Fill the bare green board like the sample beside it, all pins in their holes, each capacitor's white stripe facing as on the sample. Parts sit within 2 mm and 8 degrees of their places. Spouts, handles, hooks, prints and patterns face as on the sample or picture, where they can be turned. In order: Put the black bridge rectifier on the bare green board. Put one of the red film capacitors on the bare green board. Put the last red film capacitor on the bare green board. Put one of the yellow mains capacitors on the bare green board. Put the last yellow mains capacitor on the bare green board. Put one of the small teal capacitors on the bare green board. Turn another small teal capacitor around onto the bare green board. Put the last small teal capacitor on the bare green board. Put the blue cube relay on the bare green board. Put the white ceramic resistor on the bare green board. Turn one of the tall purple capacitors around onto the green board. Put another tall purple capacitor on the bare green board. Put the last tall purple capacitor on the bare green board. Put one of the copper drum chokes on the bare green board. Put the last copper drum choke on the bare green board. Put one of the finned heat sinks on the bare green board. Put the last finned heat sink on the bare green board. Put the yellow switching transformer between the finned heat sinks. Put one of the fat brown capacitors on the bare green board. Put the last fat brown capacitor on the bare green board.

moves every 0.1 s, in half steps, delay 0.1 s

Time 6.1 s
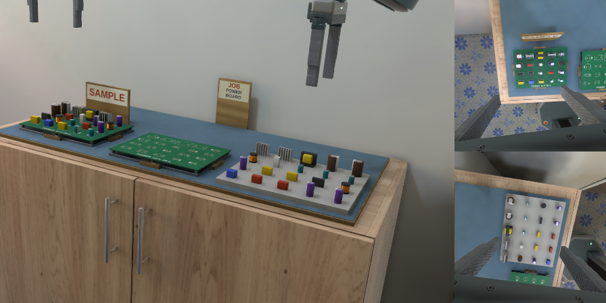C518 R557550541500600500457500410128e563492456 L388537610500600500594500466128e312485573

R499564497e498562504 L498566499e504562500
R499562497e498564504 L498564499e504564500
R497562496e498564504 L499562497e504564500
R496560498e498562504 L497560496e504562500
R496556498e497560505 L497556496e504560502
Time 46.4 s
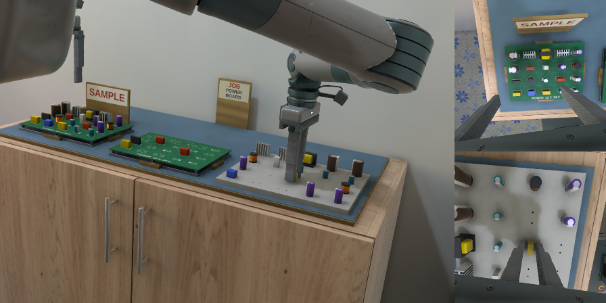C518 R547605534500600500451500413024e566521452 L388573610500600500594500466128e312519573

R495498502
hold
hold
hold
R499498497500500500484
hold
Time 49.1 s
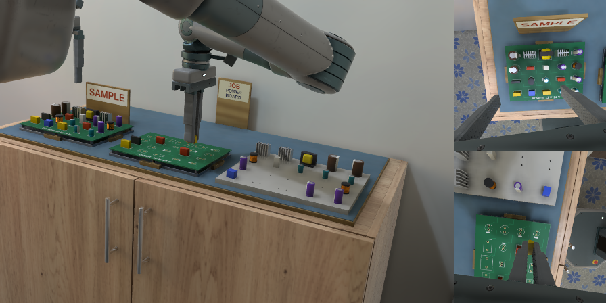C518 R483592551500600500456500410010e547531492 L387573610500600500594500466128e312519573

R397526525
R429538518
R458542509
R482536504
R494524499
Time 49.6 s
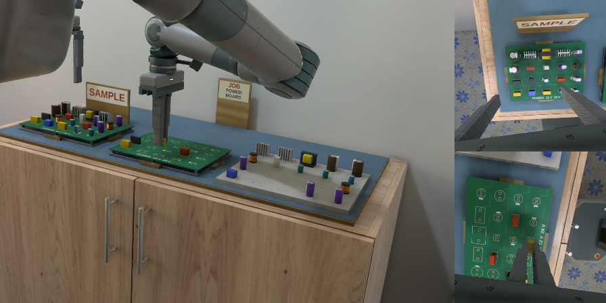C518 R466598556500600500457500410010e533538504 L387573610500600500594500466128e312519573

R499514497
R499504497500500500500
hold
R501498498
hold
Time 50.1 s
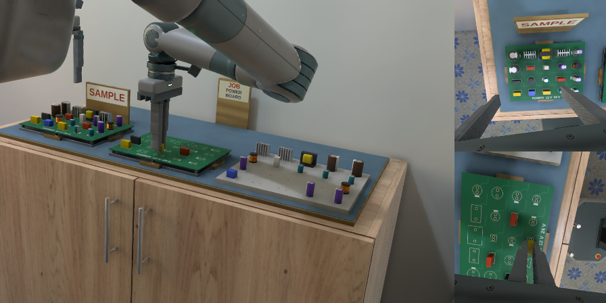C518 R466600556500600500457500410010e533539503 L387573610500600500594500466128e312519573

hold
hold
hold
R502498496
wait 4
R501502498
R501504498
R501508498
R501512498
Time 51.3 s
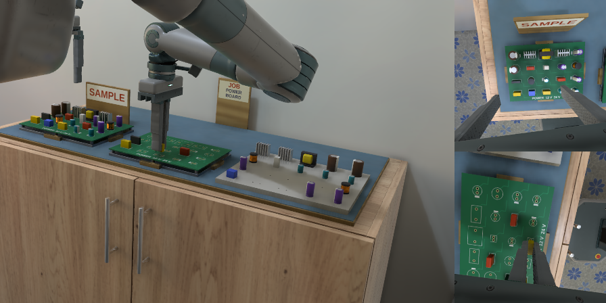C518 R466600556500600500457500410010e533539503 L387573610500600500594500466128e312519573

R501514498
R501514498
R499512497
R499508497
hold
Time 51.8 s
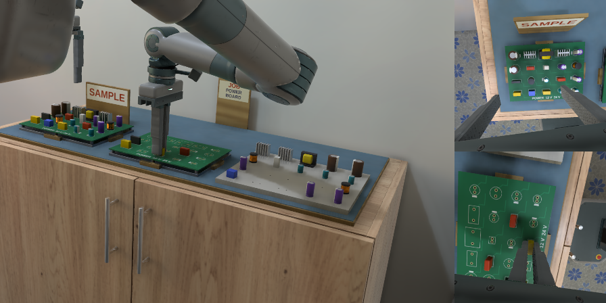C518 R467603556500600500457500410010e532540503 L387573610500600500594500466128e312519573

hold
R499502497500500500517
hold
hold
hold
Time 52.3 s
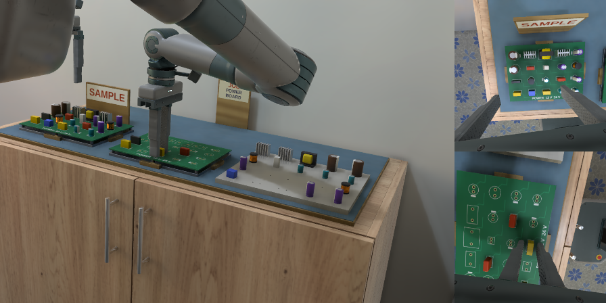C518 R466604556500600500457500410027e532540503 L387573610500600500594500466128e312519573

R501492498
R501478498
R504460497
R508440498
R528434495
R566444493
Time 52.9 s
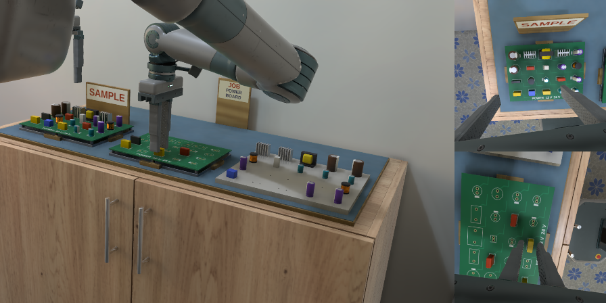C518 R467598556500600500457500410027e534537504 L387573610500600500594500466128e312519573

R603462488
R633478487
R647488485e580460421
R653494484e576460416
R653496484
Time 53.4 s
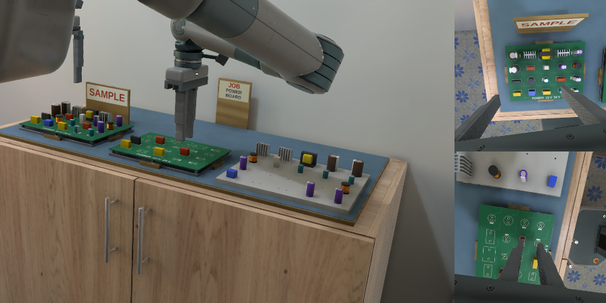C518 R485592555500600500457500410027e544531495 L387573610500600500594500466128e312519573

R653498484
R652498486
R653500484
R653498484
R655498485
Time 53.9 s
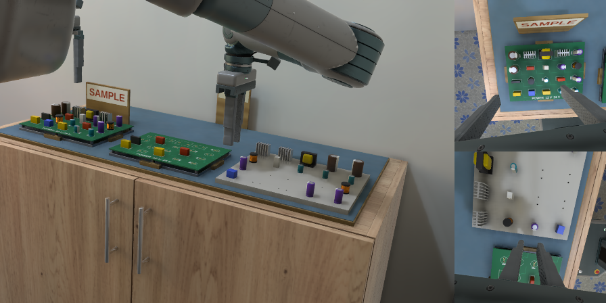C518 R517592552500600499457499410027e558523476 L387573610500600500594500466128e312519573

R655500485
R653502484
R642512487
R621528487
R590546490
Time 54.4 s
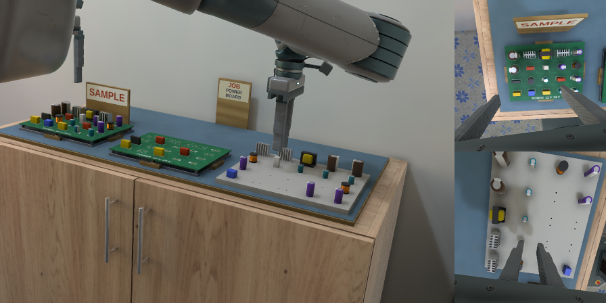C518 R545593550499600499457499410027e563520466 L388573610500600500594500466128e312519573

R554560493e497512496
R525560496
R508550498
R501532498
R498518499
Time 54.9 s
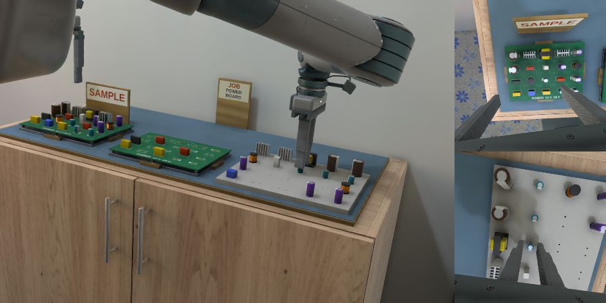C518 R554603549500600499457499410027e562522465 L388573610500600500594500466128e312519573

hold
hold
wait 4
R496496498
hold
hold
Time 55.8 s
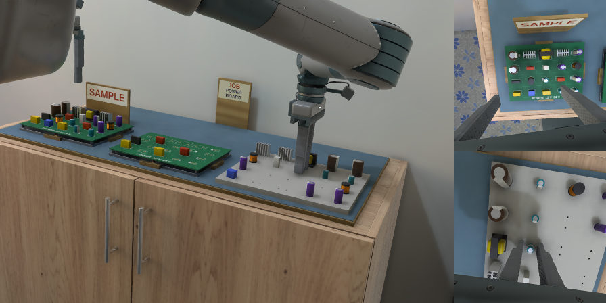C518 R554605549500600500457500410027e562522465 L388573610500600500594500466128e312519573

hold
R498498499500500500482
hold
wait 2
R498496499
R498484499
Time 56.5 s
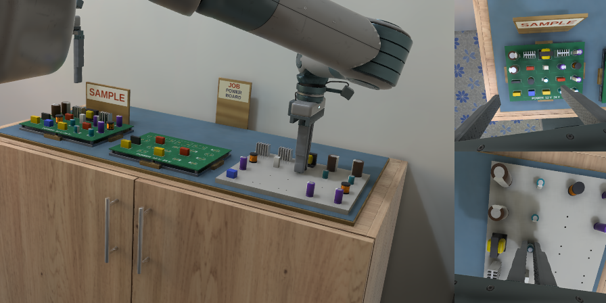C518 R554605549500600500457500410013e562522465 L388573610500600500594500466128e312519573

R498468499
R496448500
R486432501
R455434507
R417442514
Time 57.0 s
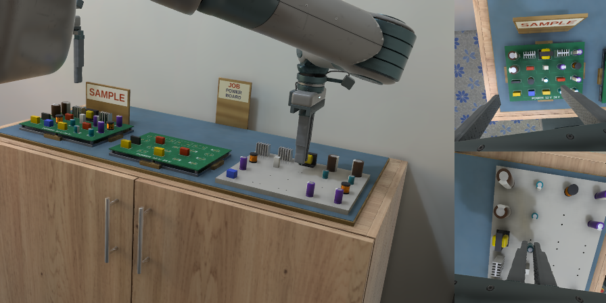C518 R553598549500600500457500410013e563520465 L388573610500600500594500466128e312519573

R380460523
R358474526
R347486530
R342492529
R339496530e454526584
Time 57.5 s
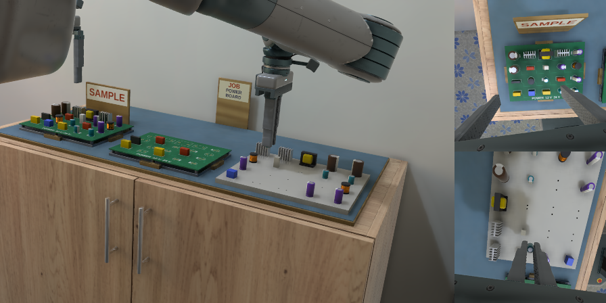C518 R528591555500600500457500410013e559522475 L387573610500600500594500466128e312519573

R339498528
R339498530
R339498530
R339500530
R340502528
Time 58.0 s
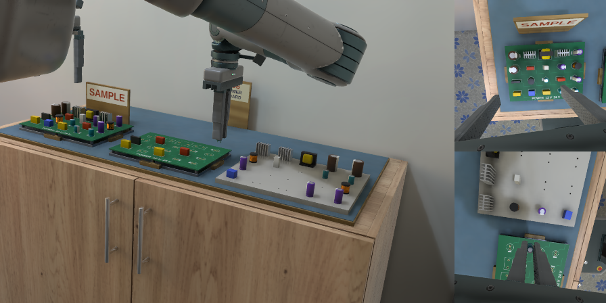C518 R500591560500600500457500410013e551526489 L387573610500600500594500466128e312519573

R351508525
R367514522
R399528517
R431538512
R462542507
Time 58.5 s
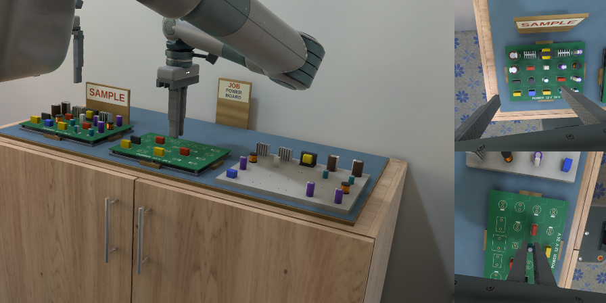C518 R473595565500600499457499410013e534534506 L387573610500600500594500466128e312519573

R483536502
R494524499
hold
hold
hold
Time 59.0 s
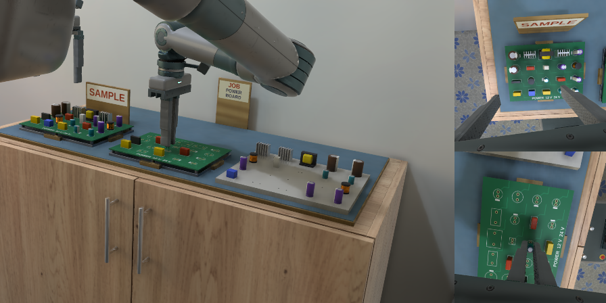C518 R471600565500600499457500410013e532536506 L387573610500600500594500466128e312519573

hold
hold
hold
R502498496
hold
R502498496
R502498496
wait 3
R501500498
R501502498
R501506498
R499510497
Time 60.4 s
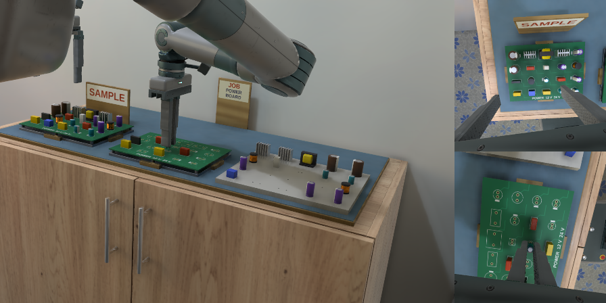C518 R471600565500600500457500410013e532536506 L387573610500600500594500466128e312519573

R499512497
R499514497
R501514498
hold
hold
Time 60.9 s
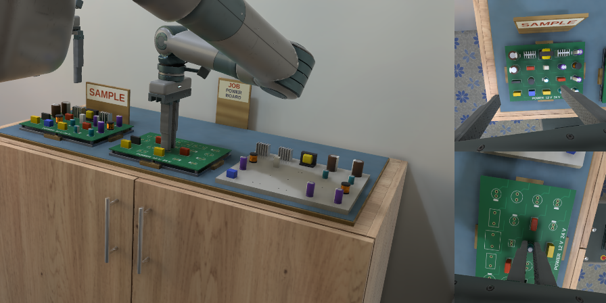C518 R471603565500600500457500410013e531538505 L387573610500600500594500466128e312519573

hold
R500502496500500500514
hold
hold
R501498498
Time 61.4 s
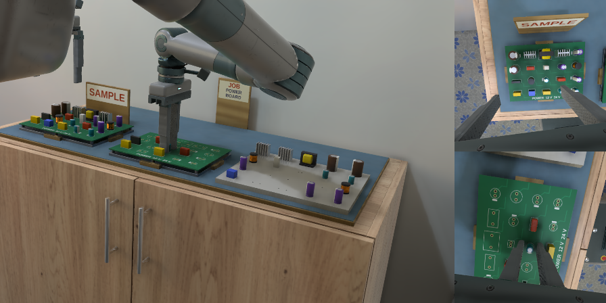C518 R471604565500600499457500410027e531538505 L387573610500600500594500466128e312519573

R501494498
R501484498
R501468498
R504448497
R515434494500504500500e519464506
R546440487500522500500
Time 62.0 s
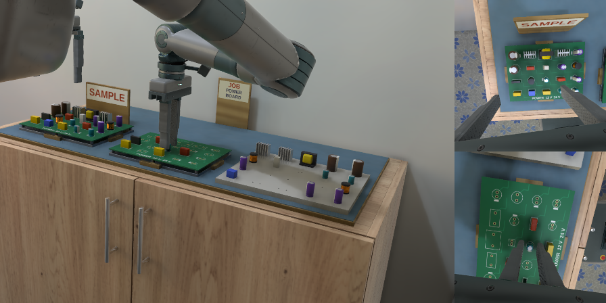C518 R472599565500600500457500410027e532535506 L387573610500600500594500466128e312519573

R581454478500548500500
R609474471500580500500
R623484467500606500500
R628492468500622500500
R628496466500630500500
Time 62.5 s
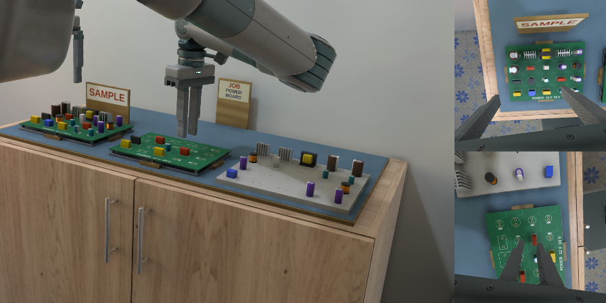C518 R488592561500600500424500435027e544533495 L387573610500600500594500466128e312519573

R630498467500634500500
R628498466500634500500
R628498466500636500500
R628498466500636500500e537496429
R628498466498636499500e533494432
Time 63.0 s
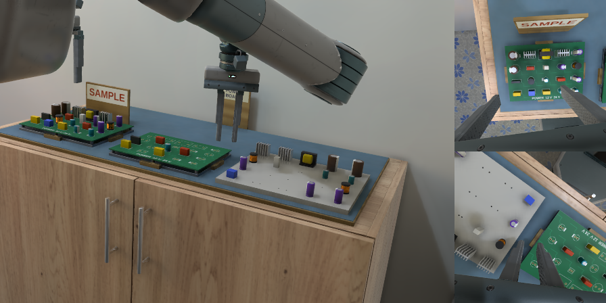C518 R510592556499600500400499508027e551534482 L387573610500600500594500466128e312519573

R629498469498634499500e530492437
R628498468499634497500e526494441
R628498468499634497500e522494444
R628500466501636498500e520494447
R628500466501636498500
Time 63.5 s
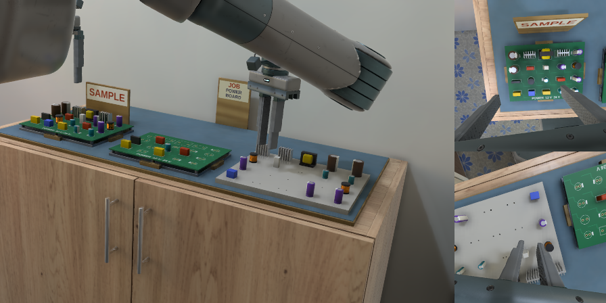C518 R537592550500600500451500587027e558532467 L387573610500600500594500466128e312519573

R628504466500636500500
R626510467500630500500
R618524469500604500500
R604538473501574498500
R573552479
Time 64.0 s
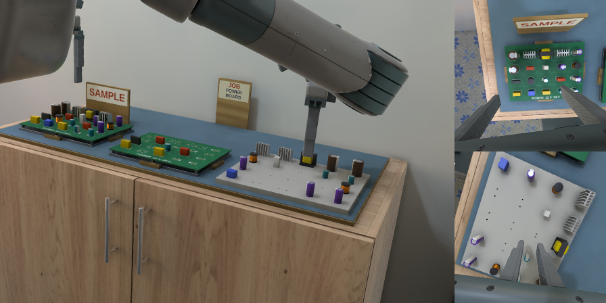C518 R559593545499600500526500597027e560532460 L388573610500600500594500466128e312519573

R543560487
R517554494499506497500
R504540497
R498522499
R498510499
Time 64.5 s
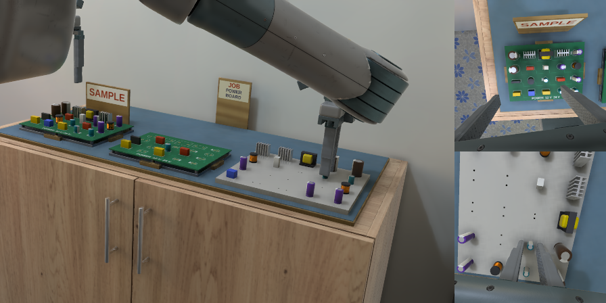C518 R568604542500600500543501591027e559535458 L388573610500600500594500466128e312519573

hold
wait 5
R496496498
hold
hold
R498498499
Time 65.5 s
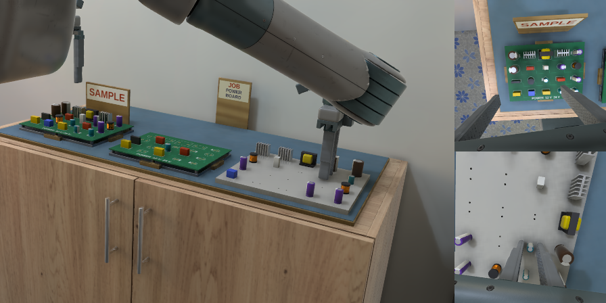C518 R568605542500600500542500591027e559535458 L388573610500600500594500466128e312519573

hold
hold
R498498499500500500483
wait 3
R498490499
R498476499500500500497
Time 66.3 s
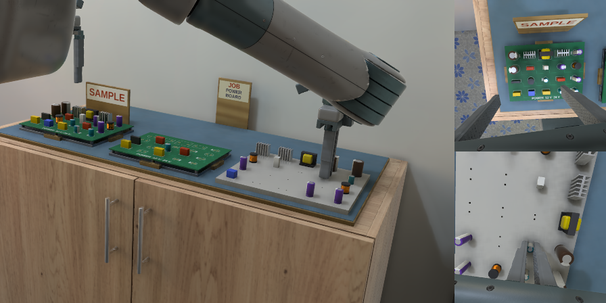C518 R568605542500600499542501591013e559535458 L388573610500600500594500466128e312519573

R496456500500500500497
R491436500500500500506
R472430501500490500500e511474506
R443438503500468500500
R415454506500438500500
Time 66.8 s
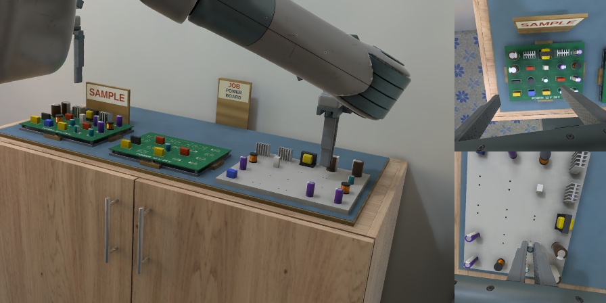C518 R566596543500600500541500591013e560533458 L388573610500600500594500466128e312519573

R395470508500408500500
R388482509499386502500
R383490509499374502500
R383494509499370502500
R382496510499370502500
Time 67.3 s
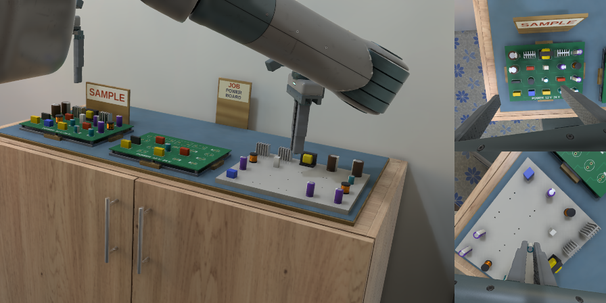C518 R547591544500600500478500598013e560531460 L388573610500600500594500466128e312519573

R383496509499368502500
R383498509499368502500e486500547
R383498509499368502500
R385498510502368501500
R383498509502368501500
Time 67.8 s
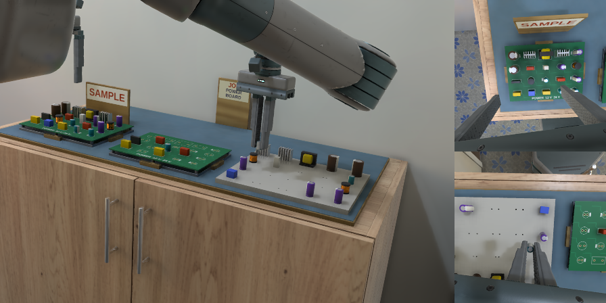C518 R523591547500600499408500538013e557532469 L388572610500600500594500466128e312519573

R383498509502368501500
R382498510499368502500
R385498510500368500500
R383498509500368500500
R383500509500368500500
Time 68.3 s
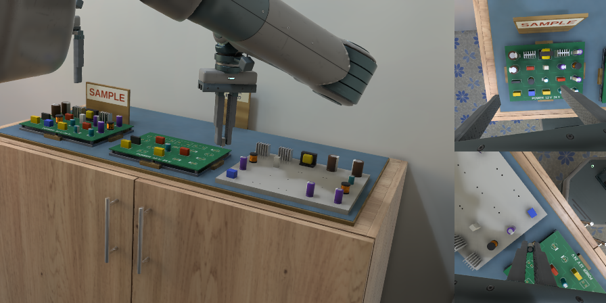C518 R501591549500600500411500454013e552533481 L387573610500600500594500466128e312519573

R383506509499380502500
R385512510499402502500
R399522508499432502500
R424534506502460501500
R453540502
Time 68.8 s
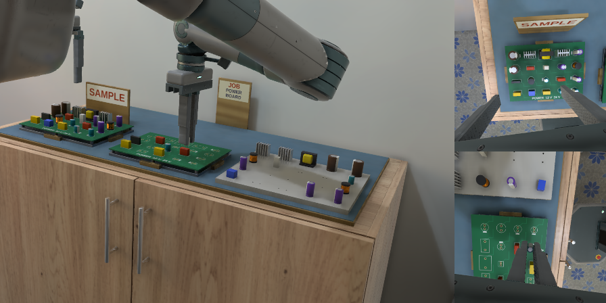C518 R480594551500600499455499411013e543535494 L387573610500600500594500466128e312519573

R476538498
R490528497
R496516498500500500500
hold
hold
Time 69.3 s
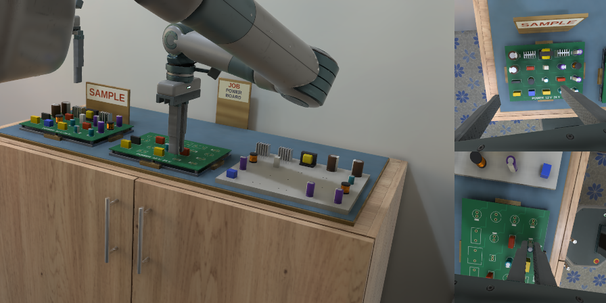C518 R477600551500600500457500410013e541538494 L387573610500600500594500466128e312519573

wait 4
R502500496
hold
hold
hold
R502502496
R502506496
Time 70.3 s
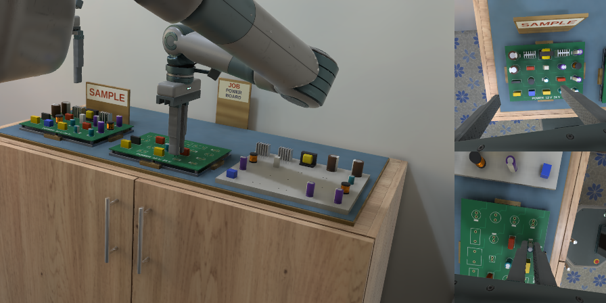C518 R478600551500600500457500410013e541538494 L387573610500600500594500466128e312519573

R502510496
R501512498
R501514498
R499514497
hold
